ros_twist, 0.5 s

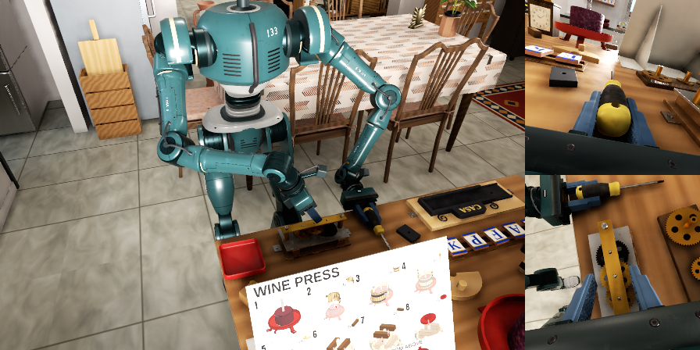R 491 68 120, 0 51 -86, 100 1 0, 44. L 476 278 15, 100 -6 -4, -6 -100 1, 32. Base. Camera 1154 -261 816, -76 21 -61, 28 96 -1

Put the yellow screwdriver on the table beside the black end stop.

right_twist: {linear: {x: 0.000, y: 0.002, z: -0.021}, angular: {x: 0.00, y: 0.00, z: 0.00}}
right_gripper: {position: 0.044}
left_twist: {linear: {x: -0.001, y: 0.000, z: -0.004}, angular: {x: 0.00, y: 0.00, z: 0.00}}
left_gripper: {position: 0.046}
cmd_vel: {linear: {x: 0.000, y: 0.000}, angular: {z: 0.000}}
